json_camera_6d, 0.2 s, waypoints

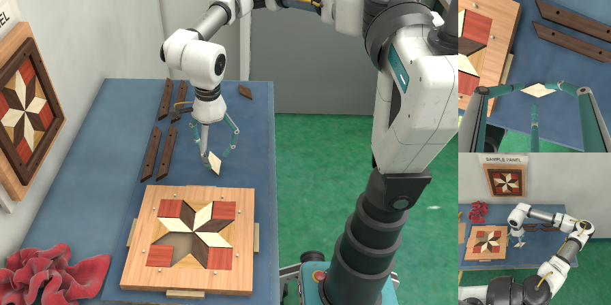R -45 12 1065, 2 72 69, 24 -68 70, 53, tips 0 -33 199, 28 16 199, -29 17 199. Base. Camera 799, -2 -72 -70
{"arm": {"position": [-0.045, 0.012, 1.065], "rotation": [-0.971, -0.151, 0.187, 0.240, -0.677, 0.696], "gripper": 0.053, "thumb": [0.000, -0.033, 0.199], "index": [0.028, 0.016, 0.199], "middle": [-0.029, 0.017, 0.199]}, "base": [0.000, 0.000, 0.000]}

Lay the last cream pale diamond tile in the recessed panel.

{"arm": {"position": [-0.044, 0.011, 1.079], "rotation": [-0.969, -0.160, 0.190, 0.248, -0.680, 0.690], "gripper": 0.053, "thumb": [0.000, -0.033, 0.199], "index": [0.028, 0.016, 0.199], "middle": [-0.029, 0.017, 0.199]}, "base": [0.000, 0.000, 0.000]}
